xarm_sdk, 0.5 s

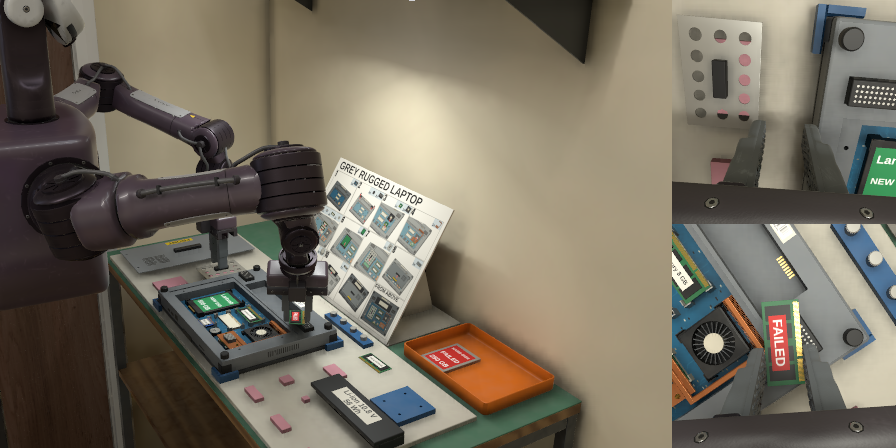R 479 -64 866, 12 30 -95, 90 -43 -2, 29. L 438 273 853, 0 0 -100, 7 -100 0, 28. Base. Camera -70 -1274 1564, 43 83 -36, 89 -46 1
right.set_servo_cartesian([478.5, -63.7, 865.8, -178.8, -18.6, 64.2])
right.set_gripper_position(220)
left.set_servo_cartesian([438.3, 272.5, 852.7, 180.0, 0.0, 4.2])
left.set_gripper_position(218)
base.move(0.0, 0.0, 0.0)

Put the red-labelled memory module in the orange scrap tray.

right.set_servo_cartesian([538.1, -129.9, 865.6, -180.4, -17.8, 45.5])
right.set_gripper_position(0)
left.set_servo_cartesian([463.1, 329.5, 848.6, 180.1, -0.2, 4.3])
base.move(0.0, -0.1, 0.0)
